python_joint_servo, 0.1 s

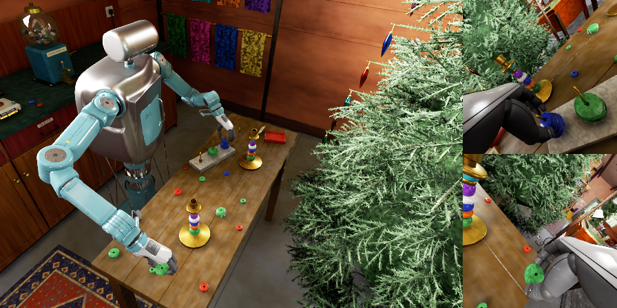R joints 63 91 -75 75 108 -37 -20, 438 -641 119, 1 0 -100, 100 -7 1, 39, tips 15 18 124, 24 72 125, 7 72 125. L joints 34 28 -37 120 25 -87 29, 470 128 88, 0 0 -100, -94 34 0, 32, tips 16 -23 125, 24 -70 125, 6 -70 125. Torso joints 320. Base. Camera 704 -1074 1010, -12 76 -64, 98 21 6
right.servo_j([1.104, 1.588, -1.302, 1.307, 1.883, -0.642, -0.355])
right.gripper.move(0.039)
right.move_thumb(0.015, 0.018, 0.124)
right.move_index(0.024, 0.072, 0.125)
right.move_middle(0.007, 0.072, 0.125)
left.servo_j([0.596, 0.494, -0.654, 2.087, 0.440, -1.516, 0.503])
left.gripper.move(0.032)
left.move_thumb(0.016, -0.023, 0.125)
left.move_index(0.024, -0.070, 0.125)
left.move_middle(0.006, -0.070, 0.125)
torso.move(0.320)
base.move(0.000, 0.000, 0.000)

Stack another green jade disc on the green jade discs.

right.servo_j([1.183, 1.678, -1.242, 1.455, 1.828, -0.778, -0.309])
right.gripper.move(0.023)
right.move_thumb(0.016, 0.025, 0.124)
right.move_index(0.023, 0.069, 0.125)
right.move_middle(0.007, 0.069, 0.124)
left.servo_j([0.636, 0.491, -0.635, 2.115, 0.475, -1.577, 0.508])
left.gripper.move(0.056)
left.move_thumb(0.016, -0.010, 0.125)
left.move_index(0.024, -0.084, 0.125)
left.move_middle(0.006, -0.083, 0.125)
